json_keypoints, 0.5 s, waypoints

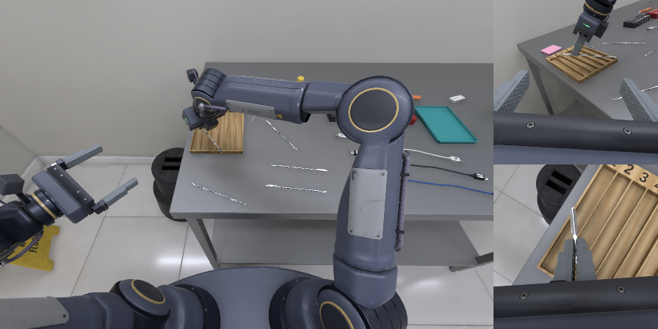R 563 114 78, 46 27 -85, 54 -84 2, 3. L 348 280 156, 77 -62 -15, -63 -74 -24, 110. Camera 46 -3 541, 60 -3 -80, -5 -100 0
{"right": {"points": [507.8, 81.2, 179.6, 556.7, 123.4, 77.8, 569.0, 104.3, 78.3]}, "left": {"points": [255.6, 353.7, 174.1, 307.2, 231.8, 140.7, 389.5, 327.7, 171.4]}}

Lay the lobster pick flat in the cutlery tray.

{"right": {"points": [546.4, 116.7, 170.6, 610.9, 137.5, 71.1, 614.6, 117.8, 71.4]}, "left": {"points": [255.6, 353.8, 174.0, 307.2, 231.9, 140.7, 389.5, 327.7, 171.5]}}
